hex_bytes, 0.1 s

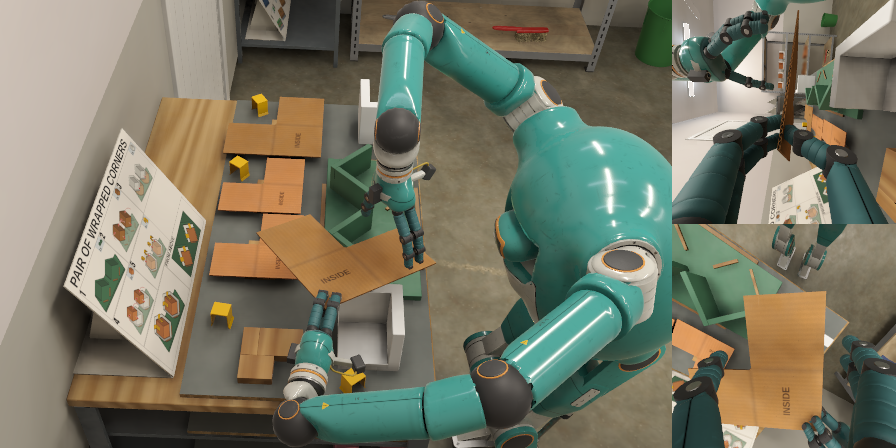R 133 954 919, 4 100 1, 56 -1 -83, 126, tips 0 -73 146, 12 71 147, -12 72 147. L 28 998 794, 21 0 98, 0 100 0, 0, tips 0 6 144, 12 -7 146, -12 -7 146. Base. Camera 1228, 3 71 70, 100 -4 0

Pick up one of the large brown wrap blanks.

8018007D78008008000008007F2800800800800800800800800800800800800800FFF800800800800800800800800800800800800
